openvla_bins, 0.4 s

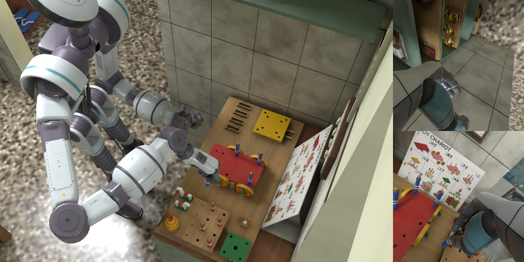R 42 173 1701, 5 55 84, 89 35 -28, 5, tips 22 44 153, 33 70 155, 8 69 154. L -40 -101 2292, -15 -59 79, -73 -48 -49, 56, tips 22 -19 153, 30 -96 155, 6 -96 154. Base. Camera 2585, -3 -54 -84

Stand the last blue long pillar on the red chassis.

183 93 161 127 129 128 0 128 128 128 128 128 128 128 128 128 128 128 128 128 128 128 120 128 128 128 128 128 128 128 128 128 128 128 128
